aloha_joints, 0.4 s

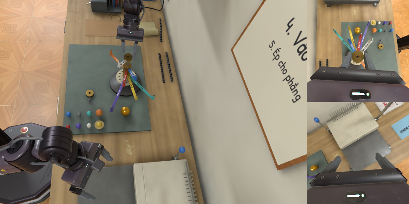R joints 20 7 -21 100 -1 -91 28, 597 -125 281, 47 -5 -88, -10 -99 1, 110. L joints 81 62 -100 63 -63 33 -163, 536 407 226, 11 -49 -87, -98 -21 0, 37. Torso joints 901. Base. Camera 672 -252 984, 3 52 -85, 96 22 16
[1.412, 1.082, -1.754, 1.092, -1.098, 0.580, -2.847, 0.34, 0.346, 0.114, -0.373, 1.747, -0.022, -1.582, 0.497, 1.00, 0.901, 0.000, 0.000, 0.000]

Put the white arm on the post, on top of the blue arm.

[1.359, 1.054, -1.759, 1.050, -1.047, 0.591, -2.853, 0.22, 0.346, 0.114, -0.372, 1.747, -0.022, -1.582, 0.497, 1.00, 0.901, 0.000, 0.000, 0.000]
